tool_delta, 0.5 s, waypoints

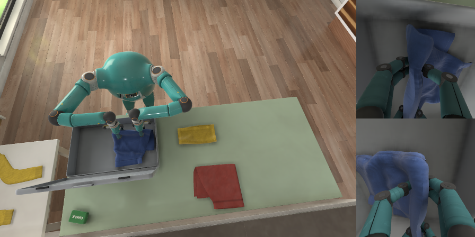R -396 1184 417, 1 99 -10, -13 10 99, 4, tips 0 -11 143, 12 10 145, -12 11 145. L -247 1184 434, 2 99 -11, 13 -11 -98, 4, tips 0 11 143, 12 -9 145, -12 -10 145. Base. Camera 1269, 0 91 42, 100 0 0

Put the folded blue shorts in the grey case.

R500538529496500500496t500522488i500482492m500482492 L499462528503500500496t500478488i500517492m500518491
